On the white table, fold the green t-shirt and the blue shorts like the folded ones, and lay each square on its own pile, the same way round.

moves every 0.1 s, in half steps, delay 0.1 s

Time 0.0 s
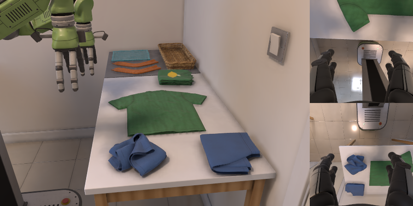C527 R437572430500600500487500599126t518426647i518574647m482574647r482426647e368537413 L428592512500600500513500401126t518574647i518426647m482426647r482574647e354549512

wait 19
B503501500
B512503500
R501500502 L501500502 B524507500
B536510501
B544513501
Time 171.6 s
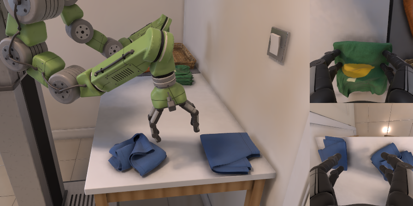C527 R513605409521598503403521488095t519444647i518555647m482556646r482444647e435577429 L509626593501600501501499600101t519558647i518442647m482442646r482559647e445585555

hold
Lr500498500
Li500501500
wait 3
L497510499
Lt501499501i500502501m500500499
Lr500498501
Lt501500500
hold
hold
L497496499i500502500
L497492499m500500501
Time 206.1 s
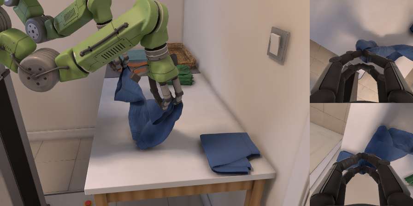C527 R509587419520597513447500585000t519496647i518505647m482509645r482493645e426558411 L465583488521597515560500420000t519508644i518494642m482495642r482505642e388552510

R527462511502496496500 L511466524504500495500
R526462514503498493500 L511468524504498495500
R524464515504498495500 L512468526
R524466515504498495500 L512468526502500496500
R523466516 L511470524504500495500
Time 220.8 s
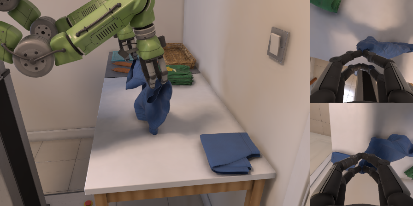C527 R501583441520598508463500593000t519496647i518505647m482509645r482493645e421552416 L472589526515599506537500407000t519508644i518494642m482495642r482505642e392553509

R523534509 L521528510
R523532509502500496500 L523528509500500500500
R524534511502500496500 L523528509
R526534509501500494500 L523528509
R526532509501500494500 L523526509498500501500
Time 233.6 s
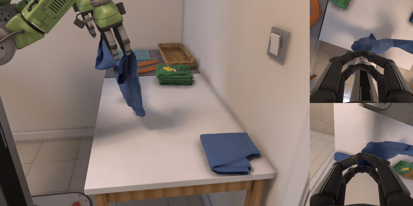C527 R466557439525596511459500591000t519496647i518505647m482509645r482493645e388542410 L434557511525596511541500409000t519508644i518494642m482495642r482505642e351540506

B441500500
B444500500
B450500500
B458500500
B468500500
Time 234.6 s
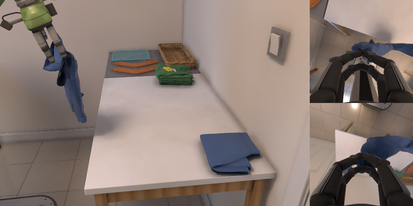C527 R428557434526596511459500591000t519496647i518505647m482509645r482493645e354542406 L396557505526596511541500409000t519508644i518494642m482495642r482505642e318541501

hold
hold
hold
hold
hold
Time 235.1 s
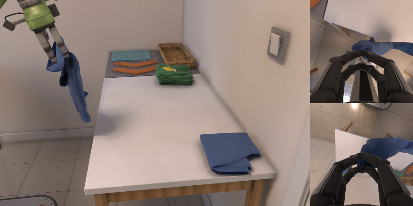C527 R428557434526596511459500591000t519496647i518505647m482509645r482493645e354542406 L396557505526596511541500409000t519508644i518494642m482495642r482505642e317540501

hold
hold
hold
hold
hold
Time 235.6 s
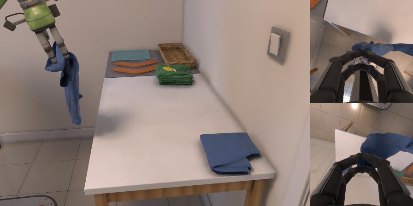C527 R429557434525596511459500591000t519496647i518505647m482509645r482493645e354542406 L397557506525596511541500409000t519508644i518494642m482495642r482505642e318540501

R493510500500502500500 L499510503500502500500
R492520498498504501500 L503522505498504501500
R492528498499504503500 L506528506499504503500
R490532499499506503500e483510492 L509530506499506503500
R489534498499506503500e478508493 L507534507499506503500e504510499
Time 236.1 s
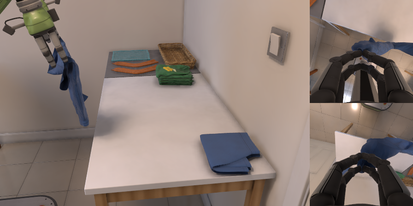C527 R427561433524596510461500592000t519496647i518505647m482509645r482493645e353544406 L398561506524596510539500408000t519508644i518494642m482495642r482505642e318543500

R487536499499506503500 L504536507499506503500
R490540499499506503500 L503540505498506501500
R496544501499506503500 L502542503498506501500
R498546501499504503500 L502546503499504503500
R498546501 L502548503499502503500
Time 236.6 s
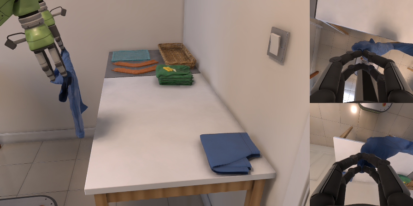C527 R425573433522597508467500594000t519496647i518505647m482509645r482493645e349550404 L400573508522597508533500406000t519508644i518494642m482495642r482505642e318550500

R500546500499500503500e491514497 L502546503
R499548498498500504500 L501546502499500503500
R497546499 L500546500499500503500
R498544501499500503500 L500544500499500503500
R501542502 L498542501
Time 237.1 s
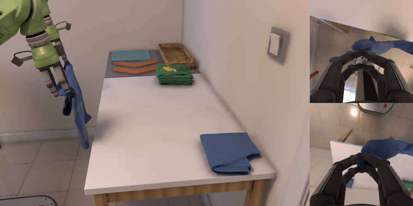C527 R425585434519598507467500594000t519496647i518505647m482509645r482493645e347554404 L400585509519598507533500405000t519508644i518494642m482495642r482505642e318555500

R501540502499500503500 L498540501498500501500
R501536502 L500538500498500501500
R501532502498500501500 L500534500499500503500
R501530502 L498528501
R501524502500500500500 L498524501498500501500
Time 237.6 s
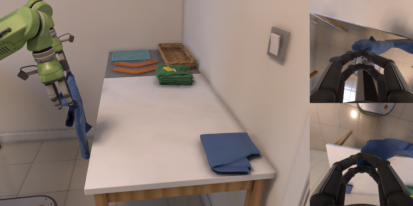C527 R426597434517598505467500594000t519496647i518505647m482509645r482493645e347558404 L401597509517598506533500405000t519508644i518494642m482495642r482505642e317559499

R499514498 L497514499
hold
hold
hold
hold
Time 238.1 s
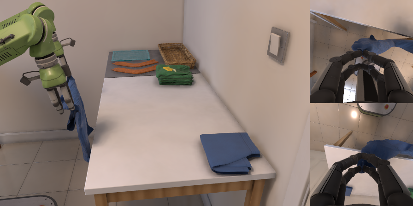C527 R426600434517598506467500594000t519496647i518505647m482509645r482493645e347559404 L401600509516599505533500405000t519508644i518494642m482495642r482505642e317559499

hold
hold
L498498501
hold
hold
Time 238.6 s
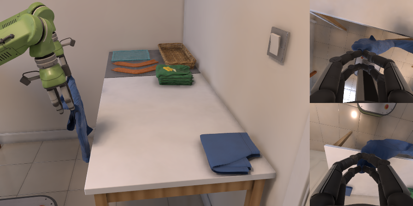C527 R426600434517598506467500594000t519496647i518505647m482509645r482493645e347559404 L401600509516599505533500405000t519508644i518494642m482495642r482505642e317559499

hold
hold
hold
hold
hold
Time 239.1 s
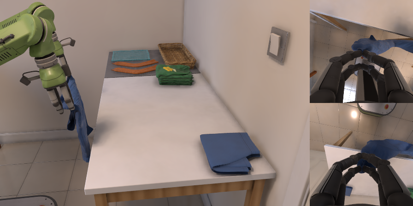C527 R426600434517598506467500594000t519496647i518505647m482509645r482493645e347559404 L401600509516599505533500405000t519508644i518494642m482495642r482505642e317559499

hold
hold
hold
hold
hold
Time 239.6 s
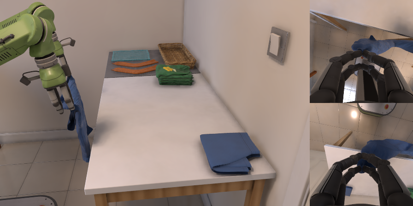C527 R426600434517598506467500594000t519496647i518505647m482509645r482493645e347559404 L401600509516599505533500405000t519508644i518494642m482495642r482505642e317559499

hold
hold
hold
hold
hold
hold
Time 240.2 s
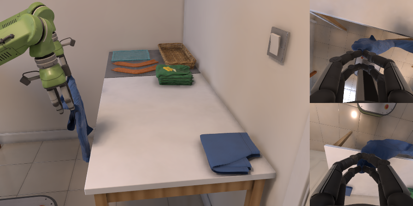C527 R426600434517598506467500594000t519496647i518505647m482509645r482493645e347559404 L401600509516599505533500405000t519508644i518494642m482495642r482505642e317559499

hold
B502501500
B508502500
L500500500 B517504500
B527507500
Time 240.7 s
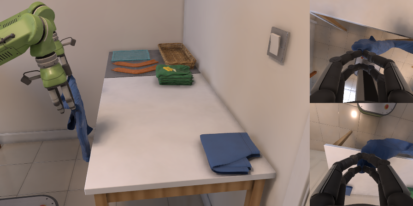C527 R428599435517598506467500594000t519496647i518505647m482509645r482493645e348559404 L402600510517598506533500405000t519508644i518494642m482495642r482505642e318559500

B536509500
R511504505499500503500 B543511500
B548512500
B552513500
B556514501
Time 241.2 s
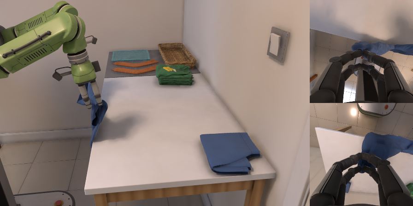C527 R450600444516599506467500594000t519496647i518505647m482509645r482493645e368559412 L424600519516599505533500405000t519508644i518494642m482495642r482505642e337559507

B557515501
B558515500
B556514500
B554513500
B549512500
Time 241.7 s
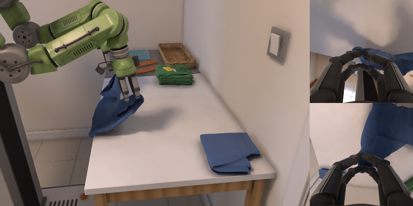C527 R483600457516599505467500594000t519496647i518505647m482509645r482493645e404559426 L457600532516599505533500406000t519508644i518494642m482495642r482505642e373559522

B544511500
B537510500
B529508500
B521506500
B512503500
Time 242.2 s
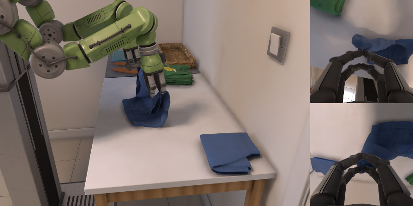C527 R500600464516599505467500594000t519496647i518505647m482509645r482493645e419559433 L474600539516599505533500406000t519508644i518494642m482495642r482505642e388559528

hold
hold
B500500500
hold
hold
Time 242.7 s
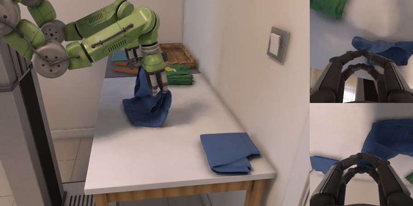C527 R501600464516599506467500594000t519496647i518505647m482509645r482493645e423559434 L475600539516598506533500406000t519508644i518494642m482495642r482505642e392559529

hold
R511506502 L511506502
R517510503 L517510503
R521514503501500497500 L521514503499500503500
R524516503 L525516505
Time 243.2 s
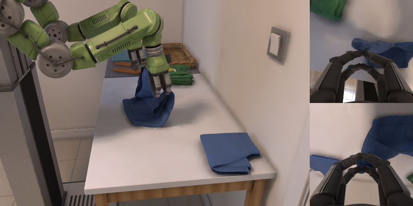C527 R505602465516598506467500594000t519496647i518505647m482509645r482493645e425560435 L479602540515599505533500406000t519508644i518494642m482495642r482505642e396560530

R528520506 L529518507
R532522508502500499500 L531520506498500501500
R533522509501500497500 L533522507499500503500
R534524508501500497500 L534524508499500503500
R534524508502500496500 L537524509499500503500
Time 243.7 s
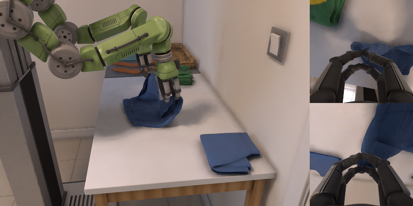C527 R514609468517598506467500594000t519496647i518505647m482509645r482493645e432561438 L489609542512599504533500406000t519508644i518494642m482495642r482505642e406562531

R536524507 L537524509
R537526509501500497500 L537526509498500501500
R537528509502500496500 L538526511498500501500
R538528511503500493500 L540526509499500503500
R538528511502502492500 L538526511
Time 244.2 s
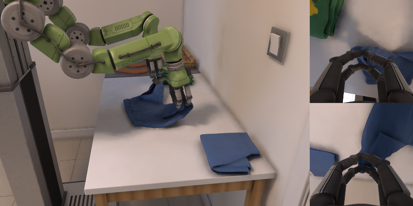C527 R524616470519598507467499594000t519496647i518505647m482509645r482493645e439562440 L498616545510599503533500406000t519508644i518494642m482495642r482505642e415563532

R537528509502502492500 L538526511
R534528508503500493500 L537526512500500500500
R533526509504500492500 L534524511
R533524509503500491500 L532524512498500501500
R532524508502500492500 L532522512
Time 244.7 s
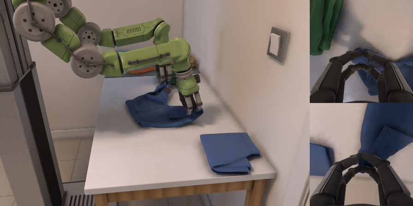C527 R535624473526596509468499595000t519496647i518505647m482509645r482493645e445562442 L509623548508600503533500406000t519508644i518494642m482495642r482505642e427563534

R530522509503500493500 L529520512
R527520508503500493500 L526520509500500500500
R523518506501500494500 L523518509
R519518507501500494500 L522514507
R516514506501500494500 L519512507500500500500
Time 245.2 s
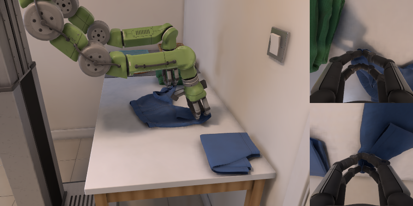C527 R544631476531594511467500595000t519496647i518505647m482509645r482493645e452562444 L518630551507600502533500406000t519508644i518494642m482495642r482505642e437561536

R509506503 L509506503
L501500502
L497498499
hold
hold
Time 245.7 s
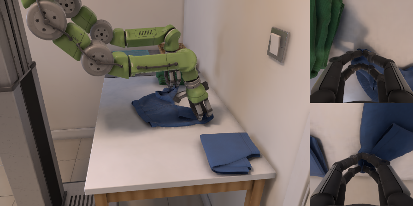C527 R545632476532594511468500595000t519496647i518505647m482509645r482493645e452562444 L519631552507600502533500406000t519508644i518494642m482495642r482505642e439561537

hold
Ri500459468r500537474 L499498498t500479488i500528482m500528482r500472482
Rt500522486i500467478m500470482r500529482 Lt500481490i500526485m500525485r500475485
Rt500504496i500490493m500489495r500509495 L498498497t500486494i500519491m500518491r500482491
R499496498t500496500i500501499m500499501r500500501 L498496497t500498499i500503499m500502499r500498499
Rt500490500i500509499m500506501r500492501 L498496497t500506502i500491503m500490504r500509503
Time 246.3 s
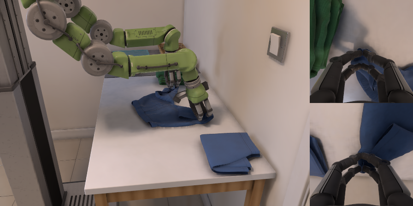C527 R545632476532594511468500595000t519494646i518505646m482509645r482493645e452562444 L519631552507600502533500406000t519509645i518495643m482495643r482505643e439561537

R497496499t500496500i500505500m500503501r500496501 L499496496t500507502i500489504m500490504r500510504
Rt500492500i500509500m500508500r500490500 Lt499510502i500485504m500489503r500511503
Rt500497500i500504500m500503500r500497500 Lt500504501i500493502m500494501r500506501
R499498498t500492500i500508500m500507500r500493500 L498498497t500504500i500495500m500494500r500506500
Rt500497500i500504500m500502500r500498500 L498496497t500501500i500499500m500497500r500503500
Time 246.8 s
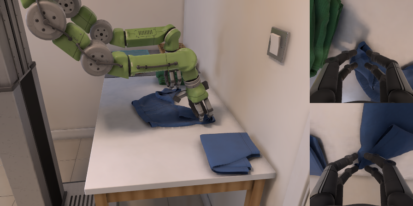C527 R545631476532594511468500595015t519484646i518515646m482516646r482484646e452562444 L519630551507600502533500406021t519518647i518481647m482483647r482517646e439561536

R497496499t500494500i500507500m500506500r500494500 L498496497t500504500i500497500m500495500r500505500
R497494499 L498494497i500497500m500497500
R497482499499494503500 L498482497500496500500
R494468499498490504500 L498468497500492500500
R493460497498488504500 L497460495500488500500
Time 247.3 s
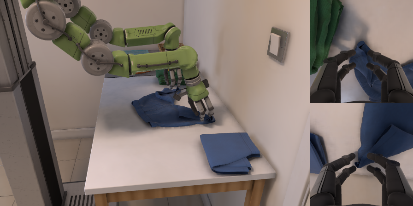C527 R545628476530595512464500593027t519478646i518522646m482522647r482478646e453561444 L519626550507600503536500407028t519522647i518478647m482478647r482522647e439560536

R492458498499486506500 L496458493500486500500
R492462498497486507500 L493464493500486500500
R489470498497484507500 L493472493500484500500
R486476497496480505500 L490478492498480501500
R485480496495476503500 L483482489498476501500
